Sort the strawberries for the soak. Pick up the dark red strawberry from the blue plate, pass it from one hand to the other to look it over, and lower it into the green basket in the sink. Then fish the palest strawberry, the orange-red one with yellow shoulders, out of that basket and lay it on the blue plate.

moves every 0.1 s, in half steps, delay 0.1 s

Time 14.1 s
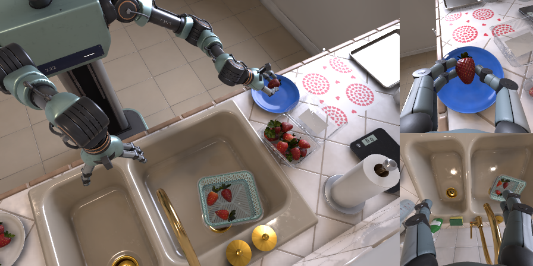C562 R449672314500600500588500547126t500425646i512574647m488574647e389634362 L575725423578558525523512403030t500523646i512475647m488477646e500712479

R470520461514498486500t500511500i500489500m500489500 L461520456503524518500
R460530445520498478500t500509499i500490499m500490499 L446524436504534521500
R454536433522498472500t500507500i500489500m500489500 L432516431503542518500
R454538430521498471500t500506500i500489500m500489500 L423502433502544514500
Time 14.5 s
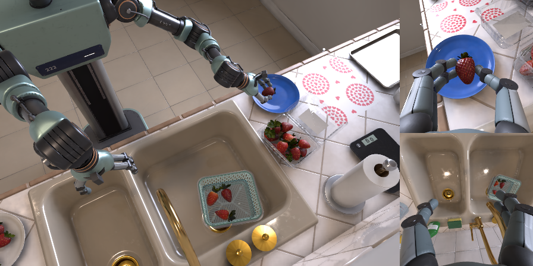C562 R445676306509599510587488548105t500438646i512560647m488560647e384635355 L568730414574565515506515401030t500523646i512475647m488477646e498715476

R461530446516498474500t500506500i500488500m500488500e470598438 L433494452500538510500
R470524463509500479500t500507500i500490500m500490500e479598453 L452496467499528507500i500505499
R476520473505500481500t500507500i500496500m500496500 L464496474499522504500t500495499
R478518473505500481500t500508500i500496500m500496500 L463498476499522504500
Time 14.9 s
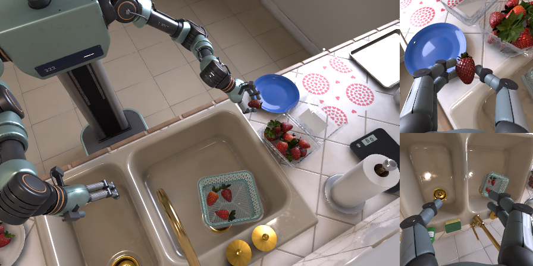C562 R438683293527594522582466546084t500446646i512547647m488547647e377651343 L555730402570571496478516404030t500523646i512475647m488477646e496717477

R477518471505500481500t500503500i500499500m500499500 L458496472499524504500
R475522467504502473500t500505500i500492499m500492499 L443496459501534506500
R475530467502502466500t500501500i500499500m500499500 L424498447501544508500
R482530483502502466500t500504500 L413498439500550510500
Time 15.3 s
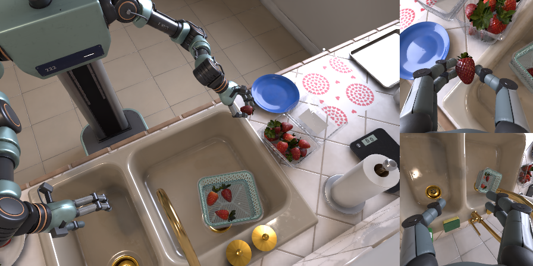C562 R435687287542588525575452545074t500452646i512543647m488543647e371661338 L546730395565574482459515410030t500523646i512475647m488477646e495719477

R495522506502504468500 L411498439498554512500
R505518532504506473500 L410500443497554510500
R510518549509508476500 L408500445498554509500
R507520565515510478500 L407502444498556509500
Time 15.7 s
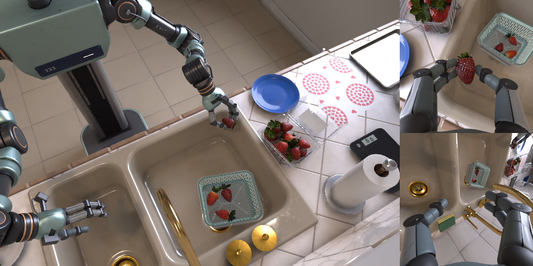C562 R434693286561575524564435541070t500456646i512543647m488543647e366684336 L527730381549577460428510432030t500523646i512475647m488477646e491724474

R504524575522512479500 L404502444498556509500
R497528584531514484500 L404504447497554510500
R489532591539518490500 L403506451497556510500
R481534585543520494500 L404510457498556509500
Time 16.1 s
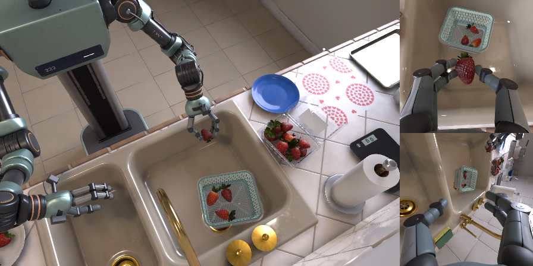C562 R435698302573562528557421524070t500456646i512543647m488543647e362706344 L506732368524579444406504466030t500523646i512475647m488477646e483732465

R476536578548520497500 L400512459497556508500
R471538569549520503500 L398512462494556508500
R468538559549518506500 L398514467494554508500
R468540553548518507500 L398514477492554507500
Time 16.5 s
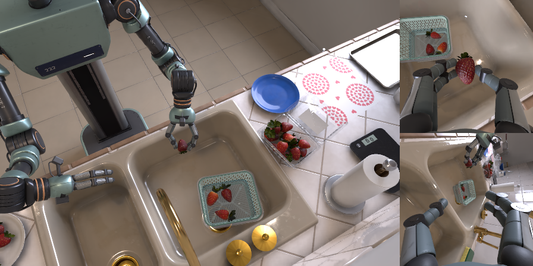C562 R431706319579550535557418489070t500456646i512543647m488543647e354723355 L485734359494578438400498507030t500523646i512475647m488477646e471738455

R467540548548518510500 L393512484489554507500
R465540544548518513500 L391502492482554506500
R465540541548516513500 L394492498477552507500
R464542538547516515500 L392482504470552509500
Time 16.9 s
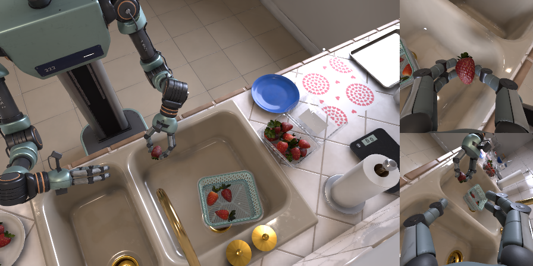C562 R424714329581543540558433454070t500456646i512543647m488543647e345733364 L462737355466572439411496545030t500523646i512475647m488477646e456743448

R464540533546516516500 L397478504465548508500
R463540530547516517500 L408488503467540507500
R463540530546514519500 L428506501472530506500
R464538525543512519500 L453522498483518505500
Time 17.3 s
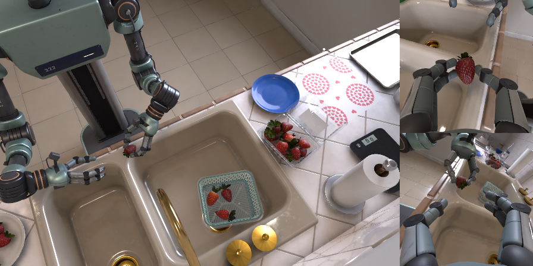C562 R418722335582538544557456431070t500456646i512543647m488543647e334739371 L442733355444557440429504570030t500523646i512475647m488477646e442745448

R471532520538512517500 L480530497
R479524514528510512500 L492528497500502500500
R487514510517506508500 L498520499
R494504508508502503500
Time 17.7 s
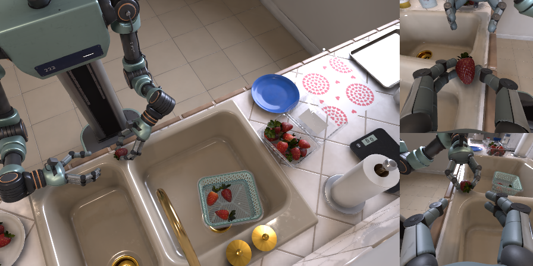C562 R410730340581534547553489416070t500456646i512543647m488543647e325741376 L433739354436550442437509577030t500523646i512475647m488477646e435746449

L500502503
hold
R500500500
Lt500496499i500504499
